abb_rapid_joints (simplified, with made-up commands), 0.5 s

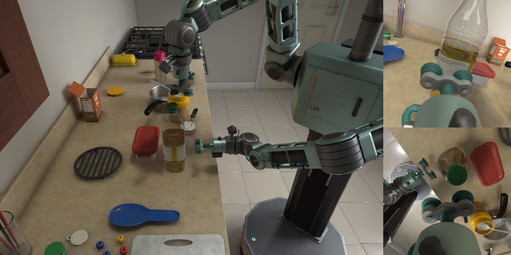R joints 158 -4 -30 102 -27 -58 146, 494 -373 307, -1 0 -100, 50 -87 0, 40. L joints 85 -20 52 83 -37 61 91, 489 -313 116, 72 -69 0, -69 -72 1, 40. Torso joints 726. Camera 1030 187 719, -59 -56 -58, -69 72 0
T_ROB_R: MoveAbsJ [157.7,-4.1,-30.2,102.1,-26.9,-57.7,146.1], v10, fine, tool0;
T_ROB_R: g_MoveTo 40.0;
T_ROB_L: MoveAbsJ [85.4,-20.3,51.9,83.1,-36.6,61.2,90.8], v10, fine, tool0;
T_ROB_L: g_MoveTo 40.0;
Set_torso [726.4];

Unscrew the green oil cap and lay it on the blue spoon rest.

T_ROB_R: MoveAbsJ [156.4,-3.7,-29.0,101.4,-26.6,-56.4,146.8], v20, fine, tool0;
T_ROB_L: MoveAbsJ [85.2,-20.7,51.5,82.0,-37.1,60.8,91.0], v10, fine, tool0;
